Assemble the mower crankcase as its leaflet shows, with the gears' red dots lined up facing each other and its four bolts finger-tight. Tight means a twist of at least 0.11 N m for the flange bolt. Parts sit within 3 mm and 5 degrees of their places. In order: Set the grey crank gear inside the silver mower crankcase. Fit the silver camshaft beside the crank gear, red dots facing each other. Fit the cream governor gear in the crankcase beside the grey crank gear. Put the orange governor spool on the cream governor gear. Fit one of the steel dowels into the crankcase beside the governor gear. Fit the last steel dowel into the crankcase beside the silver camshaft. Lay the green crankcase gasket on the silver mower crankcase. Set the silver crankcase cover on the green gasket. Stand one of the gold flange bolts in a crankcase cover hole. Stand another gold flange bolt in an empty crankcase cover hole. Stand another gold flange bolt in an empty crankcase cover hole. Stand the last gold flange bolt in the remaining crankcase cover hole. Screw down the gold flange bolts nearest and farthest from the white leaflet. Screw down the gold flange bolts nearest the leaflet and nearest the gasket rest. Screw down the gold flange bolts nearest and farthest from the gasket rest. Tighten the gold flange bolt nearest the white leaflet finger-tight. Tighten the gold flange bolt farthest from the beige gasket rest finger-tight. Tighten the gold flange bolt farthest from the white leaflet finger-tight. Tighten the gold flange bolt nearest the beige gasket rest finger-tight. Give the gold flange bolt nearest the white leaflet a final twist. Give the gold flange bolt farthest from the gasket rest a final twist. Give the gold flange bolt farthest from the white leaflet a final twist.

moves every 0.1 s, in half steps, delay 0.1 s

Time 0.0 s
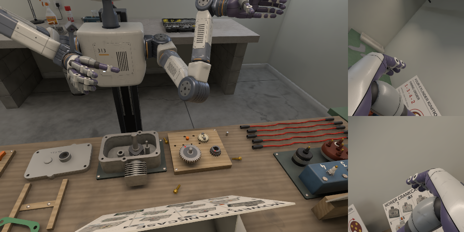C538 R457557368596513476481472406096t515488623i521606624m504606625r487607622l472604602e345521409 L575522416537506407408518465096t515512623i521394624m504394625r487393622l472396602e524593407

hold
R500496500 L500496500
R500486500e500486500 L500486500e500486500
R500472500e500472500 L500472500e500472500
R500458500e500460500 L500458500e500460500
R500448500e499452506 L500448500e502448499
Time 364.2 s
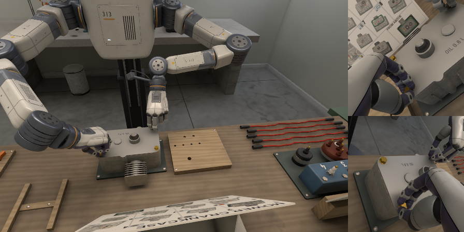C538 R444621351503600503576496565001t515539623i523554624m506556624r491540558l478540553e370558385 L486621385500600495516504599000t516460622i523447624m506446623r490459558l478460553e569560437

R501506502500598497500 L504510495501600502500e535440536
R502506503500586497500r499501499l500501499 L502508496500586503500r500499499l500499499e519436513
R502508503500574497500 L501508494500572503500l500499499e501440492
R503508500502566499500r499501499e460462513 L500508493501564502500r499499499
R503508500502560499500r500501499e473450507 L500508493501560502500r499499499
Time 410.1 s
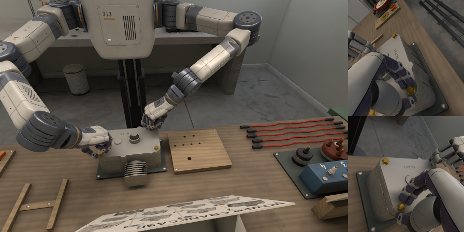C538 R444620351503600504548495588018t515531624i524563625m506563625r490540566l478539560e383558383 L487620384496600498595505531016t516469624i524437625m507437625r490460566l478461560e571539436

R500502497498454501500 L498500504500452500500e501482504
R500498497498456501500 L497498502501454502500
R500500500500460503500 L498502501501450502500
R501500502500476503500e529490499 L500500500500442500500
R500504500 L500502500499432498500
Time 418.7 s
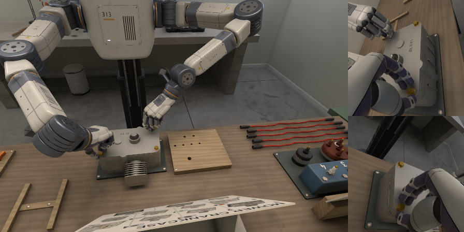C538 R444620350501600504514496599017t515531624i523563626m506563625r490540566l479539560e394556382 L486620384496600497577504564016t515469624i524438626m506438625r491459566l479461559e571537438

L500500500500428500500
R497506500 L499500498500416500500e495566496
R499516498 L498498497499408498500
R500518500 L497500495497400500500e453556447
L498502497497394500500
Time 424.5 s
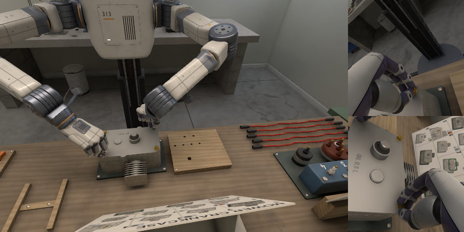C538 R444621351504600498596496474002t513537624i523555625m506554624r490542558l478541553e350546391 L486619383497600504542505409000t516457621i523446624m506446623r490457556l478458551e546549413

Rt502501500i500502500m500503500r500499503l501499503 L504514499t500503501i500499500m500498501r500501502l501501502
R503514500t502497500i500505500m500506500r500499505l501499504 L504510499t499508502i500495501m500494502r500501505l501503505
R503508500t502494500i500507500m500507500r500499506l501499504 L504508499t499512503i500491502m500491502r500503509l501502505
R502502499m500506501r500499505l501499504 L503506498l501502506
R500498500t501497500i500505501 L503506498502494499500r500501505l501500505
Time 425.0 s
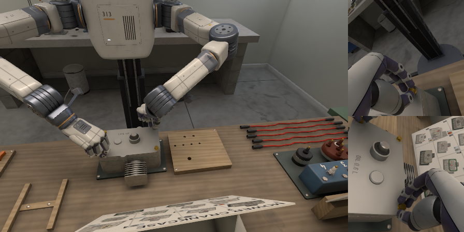C538 R444621351504600499596496474012t515533624i523560625m506561625r490540564l478539558e350546391 L486620383497600504542505409011t515465624i523440625m506439625r490459563l478461556e546549413

R497494500500498500500r500500501 L502500499502486499500i500499500l501500503
R499496498500474500500e498532504 L503500500499462498500
R500498497500448500500e510566503 L501500502499440498500
R502502499500428500500 L503500500500426500500
R502500499500416500500 L503500500498414501500e565494555
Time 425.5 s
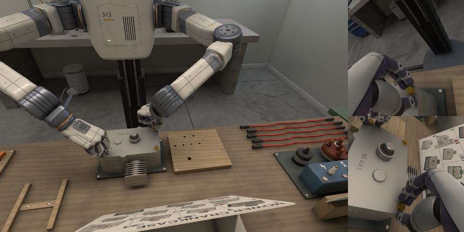C538 R444620351503600500600497497017t515531624i523563626m506563625r490540566l479539560e352555391 L487620383497600504567505426017t515469624i523438626m506437625r490460566l479461559e554549419

R502500499500404500500i500499500 L504502502498402501500
R502500499500400500500 L502500503498396501500e568482569
R503500500500402500500 L502500503500400503500
R502500499500412500500 L500498503498408501500e544462552
R502500499501418502500 L500500503500414500500e525446532
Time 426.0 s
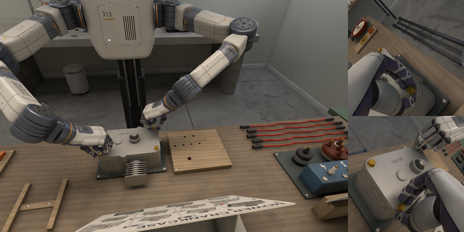C538 R444620351503600502571496571017t515531624i523562626m506563625r490540566l479539560e374559385 L487620384495600500600505501017t515469624i523437626m506437625r490460566l479461559e569544434

R500500497500430503500e587482485 L498498501498428501500e507428510
R500500497500446503500 L498498501498444501500
R500500497498456501500 L497498502500454500500e497462500
R500502500498460501500 L498502504501458502500
R500500500498460501500 L500502503500458500500
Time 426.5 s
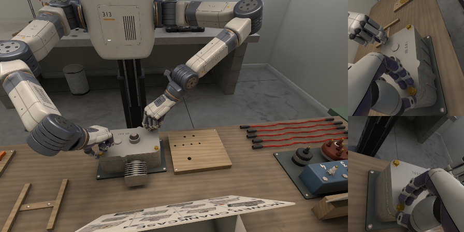C538 R444620351502600504526496596017t515531624i523562626m506563625r490540566l479539560e390557383 L486620384496600498585505552017t515469624i523437626m506437625r490460566l479461559e570533436

R502500499500472503500 L500502500500448500500
R502502499500486503500 L500500500500436500500
R499504498 L500500497500424500500
R497512500500500500500 L498498497499412498500
R497518500 L496500498497402500500e463558458
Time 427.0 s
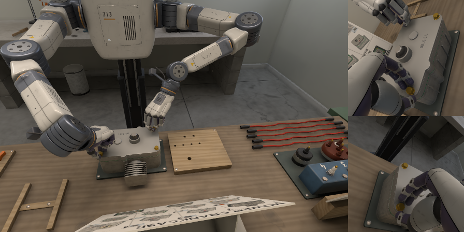C538 R444620350500600503509497599017t515531624i523562626m506563625r490540566l479539560e395557383 L487620384498600497547504588017t515469624i523437626m506437625r490460566l479461559e572549439

R500516500 L496500498497396500500
Ri500501500 L496502498499394498500
L497502495502396499500e417550424
L497504495502402499500
L498504497500438497500
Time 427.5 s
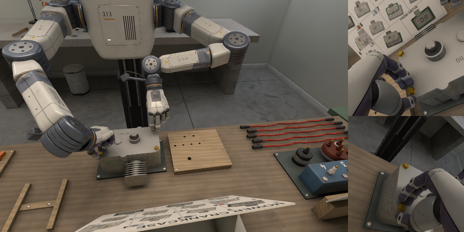C538 R444621351500600504510496599017t515531624i523563625m506562625r490540566l479539560e396557383 L486620384501600495460505592017t515469624i523437626m506437625r490460566l479461560e555562423

L499506498502474496500
L502508499
L502512499
hold
hold
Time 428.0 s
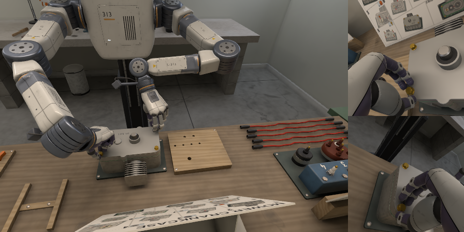C538 R444621351500600504510496599017t515531624i523563625m506562625r490540566l479539560e396558383 L486621384503600495443506582017t515469624i523437626m506437625r490460566l479461560e552565421

hold
hold
hold
hold
hold
Ri500499500
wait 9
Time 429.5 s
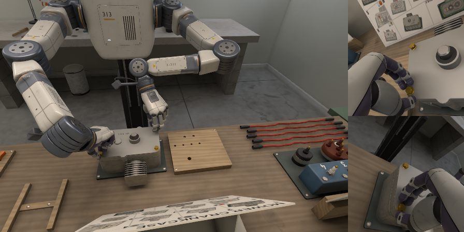C538 R444621351501600504510496599017t515531624i523563625m506562625r490540566l479539560e396558383 L486621384503600496443505582017t515469624i523437626m506437625r490460566l479461560e552565421

hold
hold
hold
hold
hold
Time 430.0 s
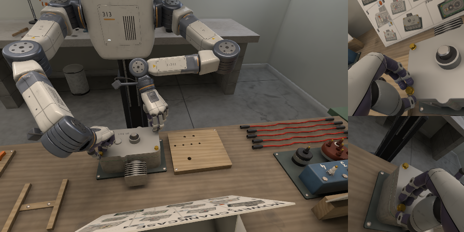C538 R444621351501600504510496599017t515531624i523563625m506562625r490540566l479539560e396558383 L486621384503600496443505582017t515469624i523437626m506437625r490460566l479461560e552565421

hold
hold
hold
hold
hold
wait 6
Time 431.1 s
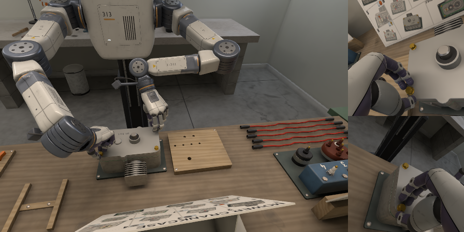C538 R444621351501600504510496599017t515531624i523563625m506562625r490540566l479539560e396558383 L486621384503600496443505582017t515469624i523437626m506437625r490460566l479461560e552565421

R499518496t500505500i500497501m500496501 L499488496t500510500i500490500m500490500
R499522496498502501500 L502468496t500516500i500483500m500483500e505478497
Rt500505500i500496500m500496500 L513450498499506498500i500485500e520464503
R499522496497504500500t500502500i500499500m501500500 L531444503499512496500m500492500e537458518
Rt501508498i500496499m500498499r500500499l500500499 L555448508498522494500e563452544
R499522496500506500500t501512496i499495499m500496499r500500497l501500497 L574454514497530492500
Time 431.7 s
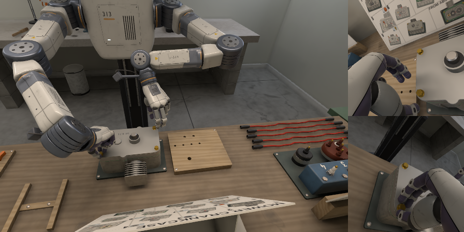C538 R444621351501600504511496599009t515534625i524559625m506557625r490540566l479539560e395558383 L490611385505600495448507585049t515485624i524421626m506421625r490460566l479461560e559556424

R499522498500508500500t501515495i499493498m499494498 L581462519493534490500
R499522498498510501500r500500497l501501497 L580466520487532492500
R498520501498518501500r500500497l501501497 L574470519484532494500
R497520502500528500500r500500497 L571474518484530494500
R494520502502546499500r500500497l500500498e443510503 L561480511488526494500
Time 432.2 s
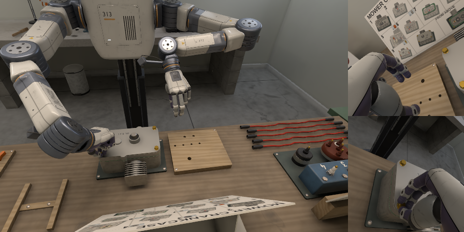C538 R445621350501600503522497597000t513541623i524556624m505552623r491540562l479540555e391558383 L510601390509598483475518595050t515485624i524421626m506421625r490460566l479461560e580548453

R494520502500558500500i499496499r500500497l500500498e427508504 L532490504
R494520502500546500500l500500498
Rr499501498l500501498
Rr499501498l500501498
L503502498
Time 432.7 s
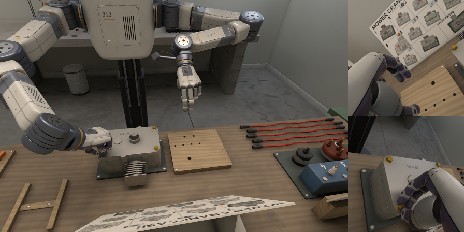C538 R444621350503600503551496586000t511541622i523554623m505553623r490540558l478540552e381558383 L516599391509597479484522596050t515485624i524421626m506421625r490460566l479461560e582547462

Rr500501499l500501499
Rt505508498i499498500
R496518501t504502500i500502501m501503501r500500503l501499503
R496516501t504493501i500507502m501508502r500499505l502498506
R496512501t503490502i500508502m501510502r500499506l501499505
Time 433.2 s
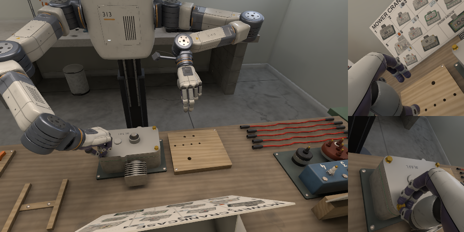C538 R444621350503600503551496586000t512540623i523555624m506554624r490541558l478541553e381558383 L516599391509597479484522596050t515485624i524421626m506421625r490460566l479461560e582547462

R498506501t503491501i500507501r500499506l501499505
R497500500t501496501m500506501 L500502497500502500500
R498496497
R499494498m500501501
L498500501
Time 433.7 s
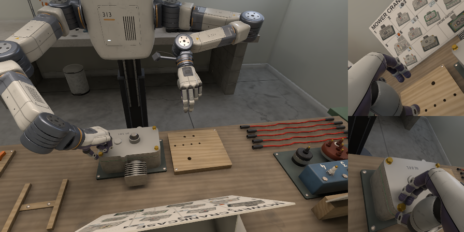C538 R444620350502600503551496586019t515530625i523563625m506564625r490540566l479539559e380558383 L516599391509597479485522596050t515485624i524421626m506421625r490460566l479461560e583547462

Rm500499500
hold
hold
R499496498
R498492497
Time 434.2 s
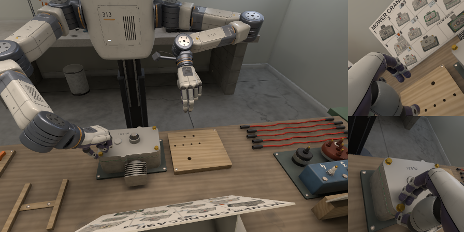C538 R444620350502600503551496586019t515530625i523563625m506563626r490540566l479539559e380558383 L516599391509597479484522596050t515485624i524421626m506421625r490460566l479461560e583547462

R499496498
R500504500501496502500
R500506500501476502500
R502504499500454500500
R504502499500440500500
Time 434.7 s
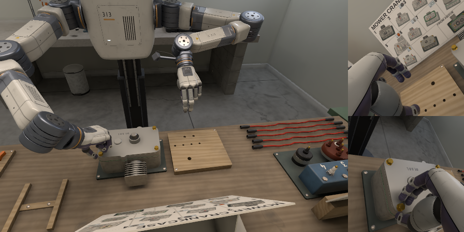C538 R444620350501600503542496591019t515530625i523563625m506563626r490540566l479539559e386558383 L516599391509597479485522596050t515485624i524421626m506421625r490460566l479461560e583547462

R503500500500440500500e569488498
R501502502500460500500
R500506500
R497514500
R499518498
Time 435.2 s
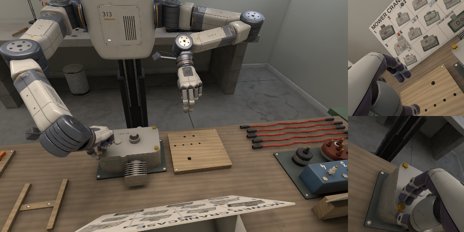C538 R444620350501600504509496600019t515530625i523563625m506563626r490540566l479539559e395556383 L516599391509597479484522596050t515485624i524421626m506421625r490460566l479461560e583547462

R500516500
hold
Ri500500501
hold
hold
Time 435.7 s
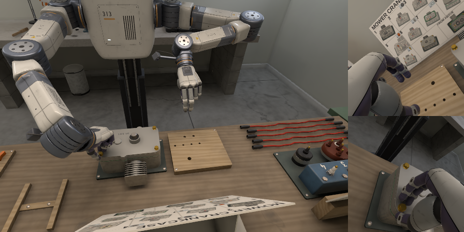C538 R444621351501600504509496599018t515530625i523563625m506563625r490540566l479539559e396557383 L516599391509597479485523596050t515485624i524421626m506421625r490460566l479461560e583547462

hold
hold
hold
hold
hold
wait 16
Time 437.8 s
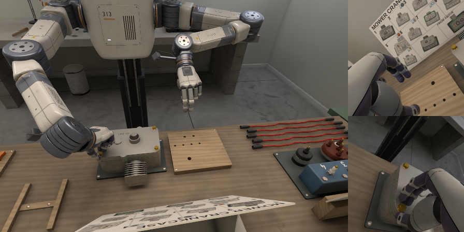C538 R444621351500600504509496599018t515530625i524563625m506562625r490540566l479539559e396557383 L516599391509597479485523596050t515485624i524421626m506421625r490460566l479461560e583547462

hold
hold
hold
hold
hold
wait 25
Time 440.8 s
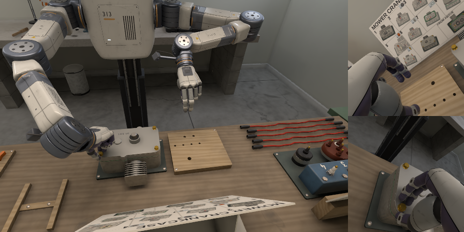C538 R444621351500600504509496599018t515530625i524563625m506562625r490540566l479539559e396557383 L516599391509597479485523596050t515485624i524421626m506421625r490460566l479461560e583547462

hold
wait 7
R500518497t500507499i500495500m500496500
R499520496
R499520496i500495500m500496500
Ri500499500m501500500
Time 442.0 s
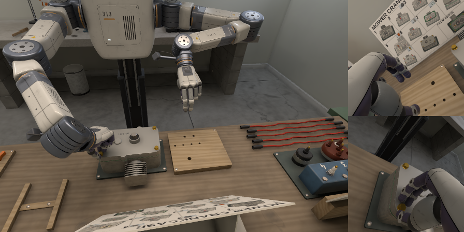C538 R444621351500600504509496599010t515534624i524560625m506559625r490540566l479539559e396557383 L516599392509597479485523596050t515485624i524421626m506421625r490460566l479461560e583547462

Rt501507498i499497499m500498499r500501499l500500499
R499520496498502501500t502512496i499495498m500496498r500500497l501500497
R499520498498506501500t502513496i499494498m499495498
R499518498500508500500r500500497
R498518501500512500500t501508497r500500497l501501498
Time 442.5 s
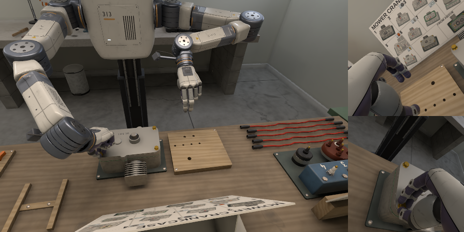C538 R444621350500600504512496599000t515540623i523556624m506555623r491540563l479539557e396557383 L516599391509597479484522596050t515485624i524421626m506421625r490460566l479461560e583547462

R500518503500518500500l501501498
R498516504500528500500r500500497l500500498
R500516503500536500500r499500497l500500498
R498516501500542500500l500500498
R501514504500542500500i500499500r500501498l500501498e446504503
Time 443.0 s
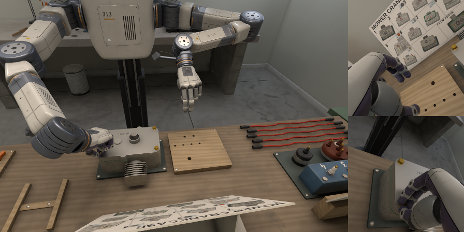C538 R444621350501600503530497595000t514542622i523554623m505553622r491540559l478540554e390558383 L516599391509597479485522596050t515485624i524421626m506421625r490460566l479461560e583547462

R498514504500544500500l500501498
R497514502502544499500r500501499
R498518504502542499500r499501499l500501499
R501518504500542500500r499501499
R502518506500542500500t502506499
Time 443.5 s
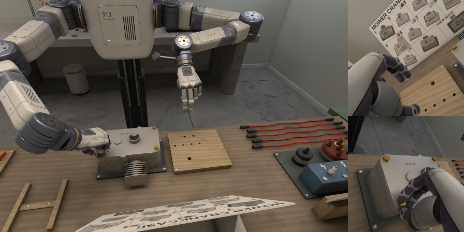C538 R444621349502600503565497576000t514542621i524556624m505552622r490541557l477541551e374559384 L516599391509597479485523596050t515485624i524421626m506421625r490460566l479461560e583547462

R502518506500540500500r500502499
R502518506502526499500
R502518506500512500500
Rt502506498i499497500
hold
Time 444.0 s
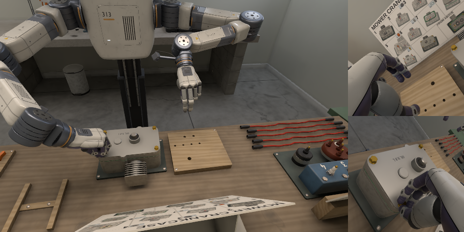C538 R443621350503600502580496559000t515543622i524555624m505552622r490543556l477541551e368559386 L516599391509597479485522596050t515485624i524421626m506421625r490460566l479461560e583547462

hold
R503518505m501500501
Rt501504499i499500500m501502501r500499501l501500501
Rt501496501i499504501m501507502r500499505l501499504
Rt500489502i500508501m501511502r500496507l502497506
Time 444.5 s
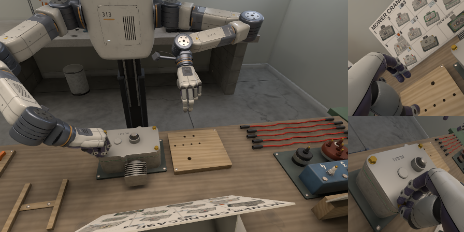C538 R443621350503600502581497559000t515542623i524556624m505551623r490543556l477541552e368559386 L516599391509597479485522596050t515485624i524421626m506421625r490460566l479461560e583547462

Rt500489501i500507501m501511502r500497507l501498506
R498518501501500502500t501494501i500506501r500499506l501499504
Rl501500503
R493514497i500501501
R494506499e496494501
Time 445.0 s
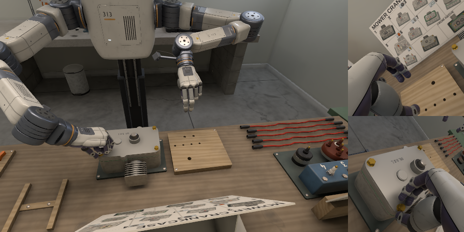C538 R444621351504600503580495559018t515530625i524564625m506562624r490540566l479539559e368560386 L516599391509597479484523596050t515485624i524421626m506421625r490460566l479461560e583547462

R496500498m500501501e496492501
R496494498e496492501
R499492498e497492500
R500494500
hold
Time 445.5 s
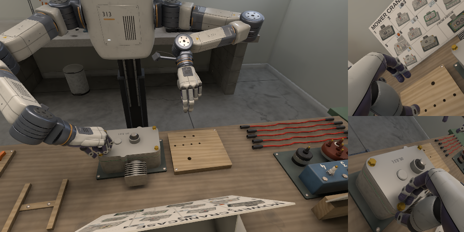C538 R444620350503600502580496559018t515530625i524563626m506564626r490540566l479539560e367558386 L516599391509597479485522596050t515485624i524421626m506421625r490460566l479461560e583547462

hold
hold
R500500500500468500500
R500500500500438500500
R504500499500422500500
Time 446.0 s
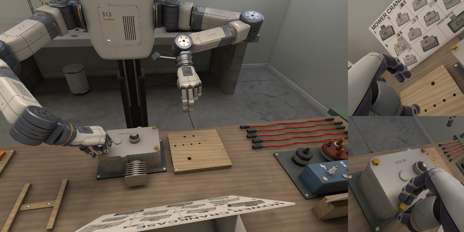C538 R443620350503600503567496574018t515530625i524563626m506564626r490540566l479539560e373558384 L516599391509597479485522596050t515485624i524421626m506421625r490460566l479461560e583547462

R505502497500420500500e598490487
R503500498501420502500
R503498500501424502500
R501502502500450500500
R500508500498478501500
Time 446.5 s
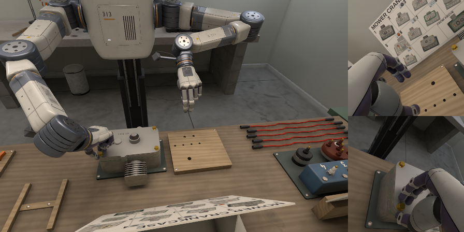C538 R444620350501600504514496599018t515530625i524563626m506564626r490540566l479539560e392557383 L516599391509597479484522596050t515485624i524421626m506421625r490460566l479461560e583546462

R497514500
R500518500
R500516500
hold
hold
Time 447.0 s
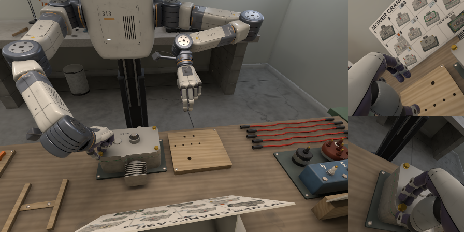C538 R444621351500600504509496599017t515530625i524563625m506562625r490540566l479539560e396557383 L516599392509597479485523596050t515485624i524421626m506421625r490460566l479461560e583546462

hold
hold
R500518497t500506500i500495500m500496500
R500520497
Ri500495500m500496500
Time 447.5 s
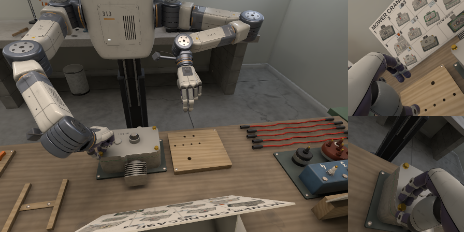C538 R444621351500600504509496599011t515534625i524561625m506559625r490540566l479539560e396557383 L516599392509597479485523596050t515485624i524421626m506421625r490460566l479461560e583546462

Rt500503499i499499500m500500501
Rt500508497i499497499m500498499r500500498l500500499
R499520496500502500500t500513496i499495499m500496499r500500497l500500497
R499520496500506500500t501514495i499494498m500495498l501500497
R499518498500508500500t500511497r500500497
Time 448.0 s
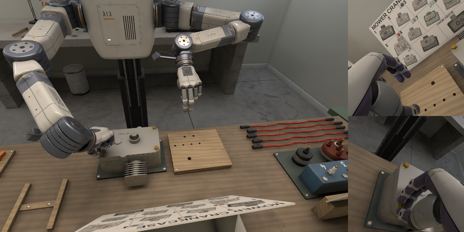C538 R444621350500600504511496599001t516540623i523556624m506556624r491540564l479539558e396558383 L516599391509597479484523596050t515485624i524421626m506421625r490460566l479461560e583546462

R498518501500512500500r500500497l501501497
R500518503500518500500
R500516503500528500500r499500497
R500516503500536500500r499500497l500500498e457506501
R500516503500540500500l500500498e451508503
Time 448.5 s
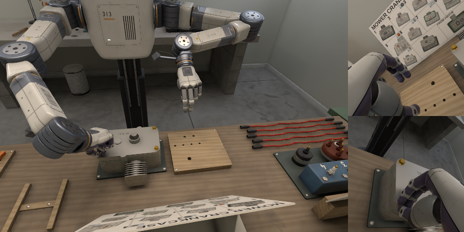C538 R444621350501600503530497595000t516543623i523555623m506554622r490540560l479540554e389558383 L516599391509597479485522596050t515485624i524421626m506421625r490460566l479461560e583546462

R501514504500542500500i500498500r500501498e448506502
R498514504503544500500r500501498l500501498
R497516502502544499500t501509497
R498518501502542499500m500499500r500501499
R500518503500542500500l500501499
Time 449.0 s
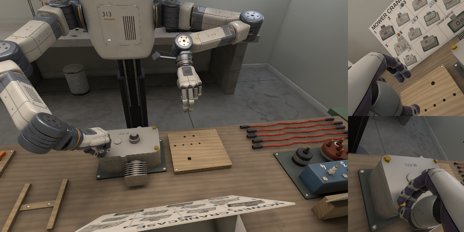C538 R444621350502600503559497580000t514542623i524555624m506553623r490541557l478541552e379559384 L516599391509597479485523596050t515485624i524421626m506421625r490460566l479461560e583547462

R501518504500542500500r500501499
R501518504500540500500t502507498r499501499
R502518506502526499500t501505498m500501500r499501499e468506510
Rt501504499i499498500r499501499e488502504
R503518505501502502500t501503499m501503501r500501500l501500500
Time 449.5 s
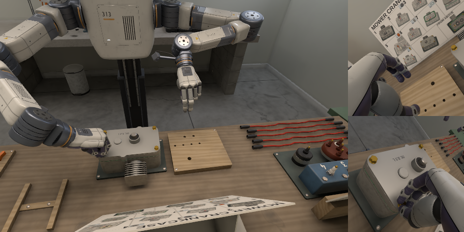C538 R443621350504600502580496559000t515542623i524555624m505551622r490542556l477542551e368559386 L516599391509597479485523596050t515485624i524421626m506421625r490460566l479461560e583546462

R503518505t501504499
hold
Rt501504499i499499500
Rl501500501
Rt502502500i499500500m500503501r500499502
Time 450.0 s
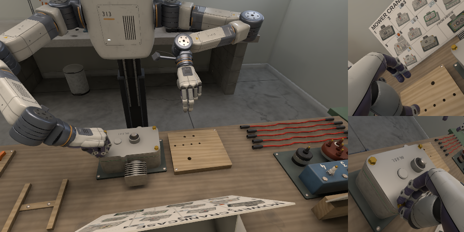C538 R444621350503600502581496559000t514541623i524555624m506553623r490543556l477541551e368559386 L516599391509597479485522596050t515485624i524421626m506421625r490460566l479461560e583546462

Rt501496500i500504500m500506501r500499505l501499504
Rt501491501i500507501m501509502r500499505l501499504
Rt501491501i500507501m501509502r500499505l501498506
Ri500506502r500499505l501499505
Ri500503501r500499504l501499504
